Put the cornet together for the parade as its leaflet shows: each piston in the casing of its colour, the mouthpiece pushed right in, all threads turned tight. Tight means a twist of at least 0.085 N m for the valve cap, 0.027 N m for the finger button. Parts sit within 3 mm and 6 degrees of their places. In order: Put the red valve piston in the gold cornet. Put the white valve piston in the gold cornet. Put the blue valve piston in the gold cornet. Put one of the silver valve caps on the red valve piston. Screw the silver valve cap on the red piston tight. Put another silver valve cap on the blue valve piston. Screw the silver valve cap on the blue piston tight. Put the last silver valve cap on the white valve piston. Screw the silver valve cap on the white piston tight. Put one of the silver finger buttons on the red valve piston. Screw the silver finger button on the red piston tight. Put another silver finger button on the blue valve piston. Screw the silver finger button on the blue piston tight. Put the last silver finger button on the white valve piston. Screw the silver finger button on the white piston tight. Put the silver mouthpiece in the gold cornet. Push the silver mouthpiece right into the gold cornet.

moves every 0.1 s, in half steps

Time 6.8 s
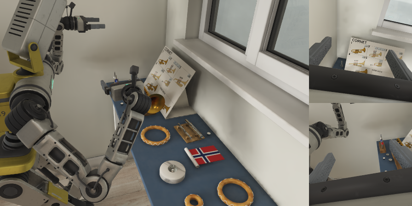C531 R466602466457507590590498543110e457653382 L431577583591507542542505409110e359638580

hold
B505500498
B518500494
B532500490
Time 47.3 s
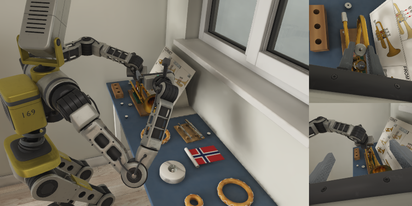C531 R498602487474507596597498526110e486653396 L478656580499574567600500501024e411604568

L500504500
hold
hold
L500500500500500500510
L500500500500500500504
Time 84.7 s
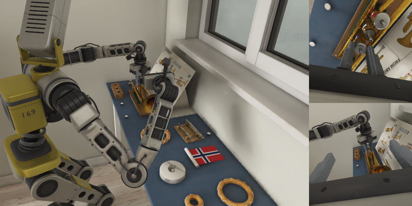C531 R498602487474507596597498526110e486653396 L483658565500600500584500555024e411615568

L500500500500606502500
L500500500500610500500
L500500500500610500500
L500500500500610500500
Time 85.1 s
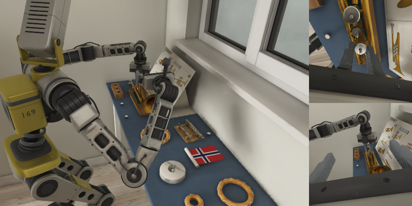C531 R498602487474507596597498526110e486653396 L482658565500600500597500475024e411613568

L500500500500610500500
L500500500500610500500
L500500500500610498500
L500500500500610498500
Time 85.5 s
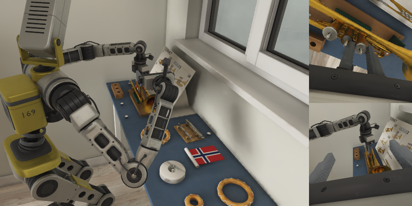C531 R498602487474507596597498526110e486653396 L482658565500600500547500412024e411612569

L500500500500610500500
L500500500500610500500
L500500500500610498500
L500500500500610500500
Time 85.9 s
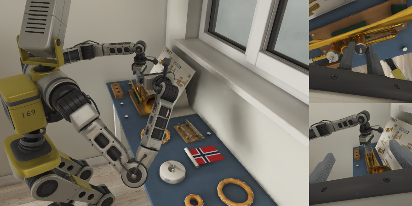C531 R498602487474507596597498526110e486653396 L482658565500600500466500406024e411611569

L500500500500608500500
L500500500500608500500
L500500500500610500500
L500500500500610500500
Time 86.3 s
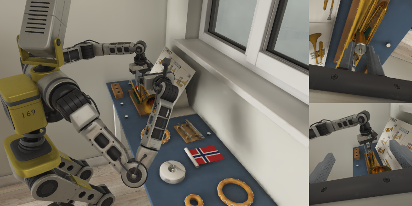C531 R498602487474507596597498526110e486653396 L482658565500600500413500451024e411610569

L502500500500610500500
L502500500500610500500
L500500500500610500500
L500500500500610498500
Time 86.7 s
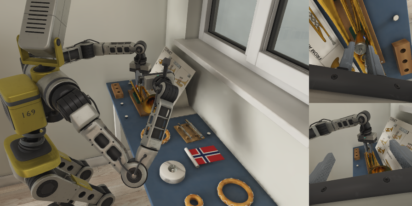C531 R498602487474507596597498526110e486653396 L482658565500600500409499542024e411609569

L500500500500610498500
L500500500500610500500
L500500500500610500500
L500500500498602500500
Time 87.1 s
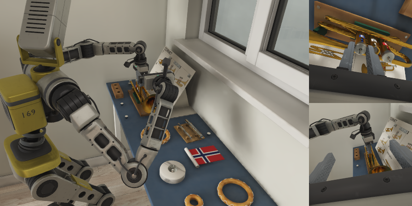C531 R498602487474507596597498526110e486653396 L482658565500600501460499592024e411609569

L500500500498564500500
hold
hold
hold
L500500500500500500510
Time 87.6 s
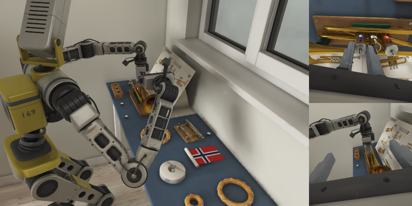C531 R498602487474507596597498526110e486653396 L482658565500600500487500599024e411609569

L500500500500500500504
hold
hold
L500500500498476498500
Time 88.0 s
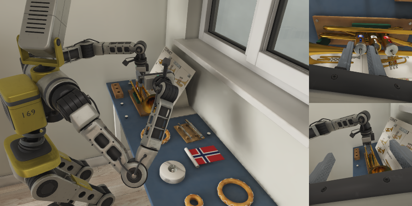C531 R498602487474507596597498526110e486653396 L482658565500600500487500599028e411609569

L500500500500432498500
L500500500500400500500
L500500500500390500500
L500500500500390500500
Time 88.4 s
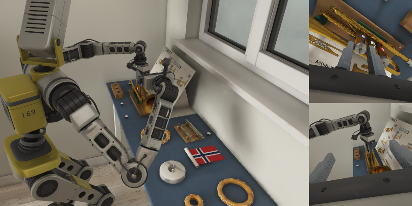C531 R498602487474507596597498526110e486653396 L483658565500600500429500571028e411609569

L500500500500390500500
L500502500500390500500
L500502500500390500500
L500500500500390500500
